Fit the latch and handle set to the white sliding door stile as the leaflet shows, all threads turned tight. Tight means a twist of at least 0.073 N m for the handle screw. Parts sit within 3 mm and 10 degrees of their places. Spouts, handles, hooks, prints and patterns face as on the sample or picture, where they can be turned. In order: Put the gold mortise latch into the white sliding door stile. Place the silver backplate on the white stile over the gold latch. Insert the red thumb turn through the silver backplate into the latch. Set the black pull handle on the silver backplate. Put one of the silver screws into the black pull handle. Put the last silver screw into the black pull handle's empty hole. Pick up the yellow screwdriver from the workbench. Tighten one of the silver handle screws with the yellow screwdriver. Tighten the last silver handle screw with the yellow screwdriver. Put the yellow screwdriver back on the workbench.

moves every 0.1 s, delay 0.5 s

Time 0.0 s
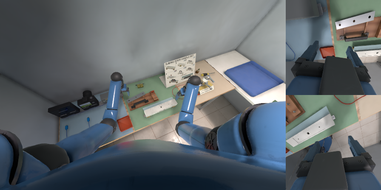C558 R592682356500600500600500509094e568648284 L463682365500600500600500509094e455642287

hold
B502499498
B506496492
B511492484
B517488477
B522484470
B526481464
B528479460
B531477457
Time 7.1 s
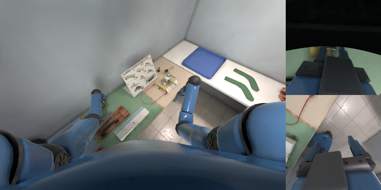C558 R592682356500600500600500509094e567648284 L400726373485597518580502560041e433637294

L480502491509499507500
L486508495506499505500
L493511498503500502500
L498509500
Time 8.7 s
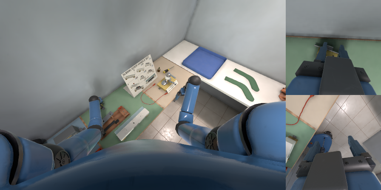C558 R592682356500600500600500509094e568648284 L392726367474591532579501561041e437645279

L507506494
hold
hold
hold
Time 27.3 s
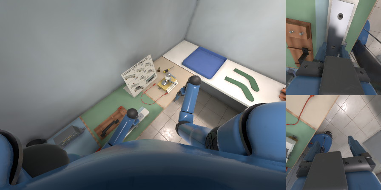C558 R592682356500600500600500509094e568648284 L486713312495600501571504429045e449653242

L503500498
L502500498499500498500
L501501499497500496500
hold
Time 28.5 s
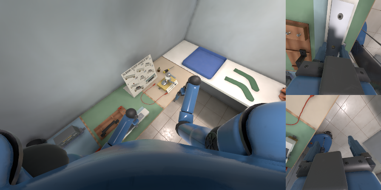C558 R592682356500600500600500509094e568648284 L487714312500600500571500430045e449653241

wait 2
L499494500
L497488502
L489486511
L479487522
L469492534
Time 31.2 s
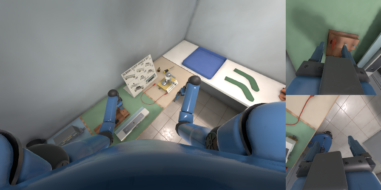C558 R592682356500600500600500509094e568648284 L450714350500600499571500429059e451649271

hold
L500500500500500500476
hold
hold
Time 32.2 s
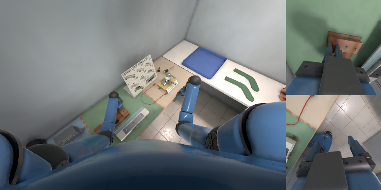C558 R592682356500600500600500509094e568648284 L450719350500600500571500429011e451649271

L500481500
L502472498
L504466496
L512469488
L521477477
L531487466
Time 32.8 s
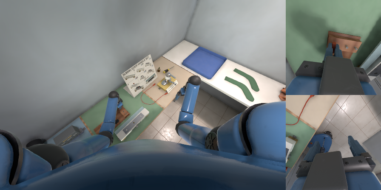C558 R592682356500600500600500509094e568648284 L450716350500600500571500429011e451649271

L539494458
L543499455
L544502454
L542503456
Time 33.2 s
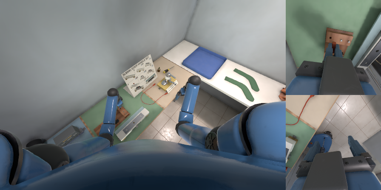C558 R592682356500600500600500509094e568648284 L454703346500600501571501429011e452650268

L538503460
L528503470
L518502482
L509501492
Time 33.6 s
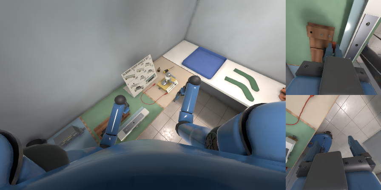C558 R592682356500600500600500509094e568648284 L471701329499600501571501429011e453652253

hold
hold
hold
L500501500
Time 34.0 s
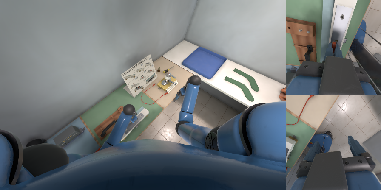C558 R592682356500600500600500509094e568648284 L485702313499600500570501429011e449653243

L501504500
L501505500
L500504500
L500503500
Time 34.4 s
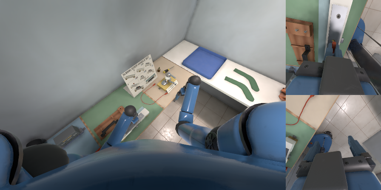C558 R592682356500600500600500509094e568648284 L487702312500600500571500429011e449653242

L500503499
L500503499
L500503500
L500503500
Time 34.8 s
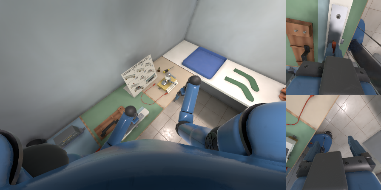C558 R592682356500600500600500509094e568648284 L487704312500600500571500429011e449653242

L500504500
L500505500
L500505500
L500505500
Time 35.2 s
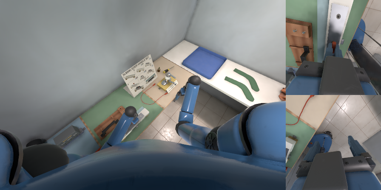C558 R592682356500600500600500509094e568648284 L487705312500600500571500429011e449653242

L500505500
L500505499
L500505500
L500506500
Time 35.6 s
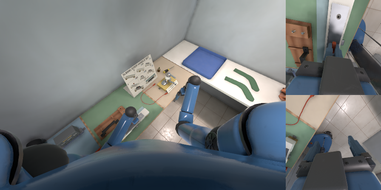C558 R592682356500600500600500509094e568648284 L487707312500600500571500429011e449653242

L500505500
L500504500
hold
hold
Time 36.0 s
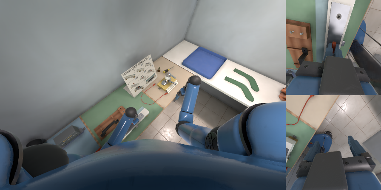C558 R592682356500600500600500509094e568648284 L487709312500600500571500429011e449653242

L500500500
hold
hold
hold
L500500500500500500514
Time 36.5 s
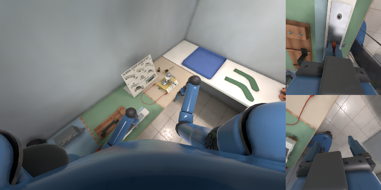C558 R592682356500600500600500509094e568648284 L487711312500600500571500429011e449653242

hold
hold
hold
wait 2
L500494500500500500510
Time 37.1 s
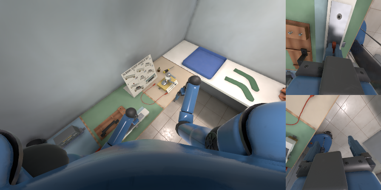C558 R592682356500600500600500509094e568648284 L487711312500600500571500429011e449653242

L499488499
L494485499500499500500
L485486497
L469490495
L455494494500499500500
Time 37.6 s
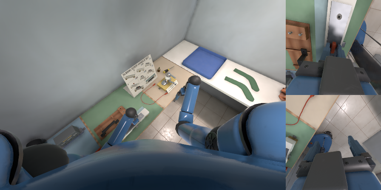C558 R592682356500600500600500509094e568648284 L487711312500600500571500429032e449653242

L446498492
L442501491500499500500
L442503491
L442504492500499501500
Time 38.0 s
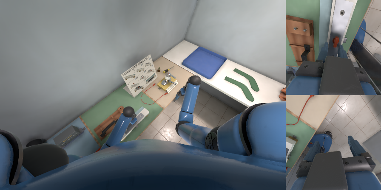C558 R592682356500600500600500509094e568648284 L482705311500600500571500430035e448652240

L445503492
L450503492500499502500
L463502494
L477501497
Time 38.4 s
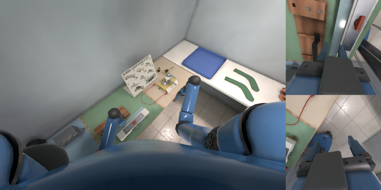C558 R592682356500600500600500509094e568648284 L458704308501600500572499431035e449651230

L489501499
hold
hold
hold
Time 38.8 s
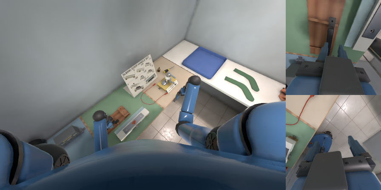C558 R592682356500600500600500509094e568648284 L436706305500600500573500432035e455651227

L499505500
L499511500
L500515500501500499500
L500516500
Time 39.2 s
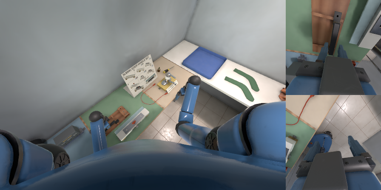C558 R592682356500600500600500509094e568648284 L432706304500600500573500432035e457651228

L500515499
L500513500
L500511500
L500509500
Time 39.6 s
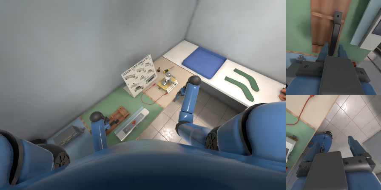C558 R592682356500600500600500509094e568648284 L432709304500600500573500432035e457651228

L500505500
hold
hold
L500500500500500500477
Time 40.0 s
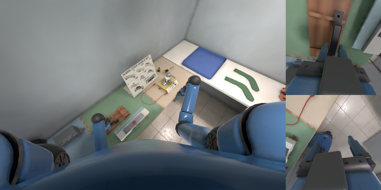C558 R592682356500600500600500509094e568648284 L432716304500600500573500432035e457651228

hold
hold
hold
hold
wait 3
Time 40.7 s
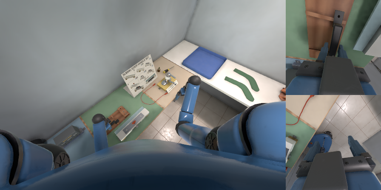C558 R592682356500600500600500509094e568648284 L432718304500600500573500432035e457651229

L500493500
L501486500
L507480501
L515477503
L528478506
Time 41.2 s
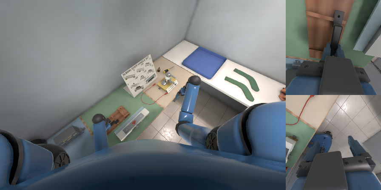C558 R592682356500600500600500509094e568648284 L432718304500600501573500432021e457651228

L540481509500501500500
L549485512
L553489513500501499500
L555491513
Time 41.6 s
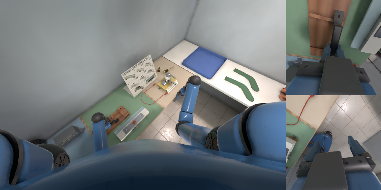C558 R592682356500600500600500509094e568648284 L434711305500600501573500432021e457651228

L554491513500501499500
L551492512
L546493511499501499500
L534495508
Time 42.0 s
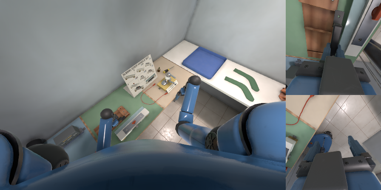C558 R592682356500600500600500509094e568648284 L452704309499600500573501431021e452651228

L521497506
L509498503
hold
L500499499
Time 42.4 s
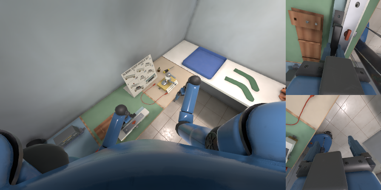C558 R592682356500600500600500509094e568648284 L475701313500600500572500430021e448652237

hold
L501500499501500501500
L503501497504501503500
L506502494506501505500
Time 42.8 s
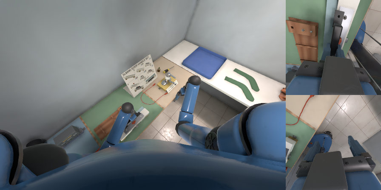C558 R592682356500600500600500509094e568648284 L482699316500600500571500430021e450653244

L509503492507500506500
L510504491506500505500
L507504493504500503500
L504504496501500501500
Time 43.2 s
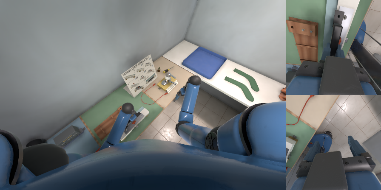C558 R592682356500600500600500509094e568648284 L483700315499600501571501430021e450653243

L502504498
hold
L501501498
L502500497
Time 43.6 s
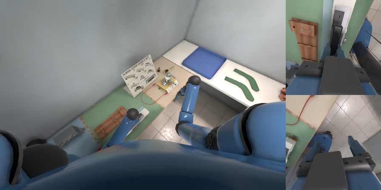C558 R592682356500600500600500509094e568648284 L486701312491599510570513430021e447652240

L501500499497500496500
L498501502494500493500
L497500503493500493500
L497499503495500495500
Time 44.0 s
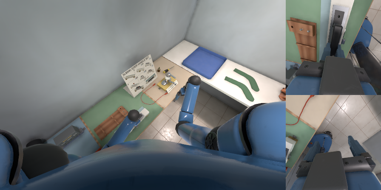C558 R592682356500600500600500509094e568648283 L487703311491599511570514430021e447652240

L499500502497500497500
L500501500
L500501499
hold
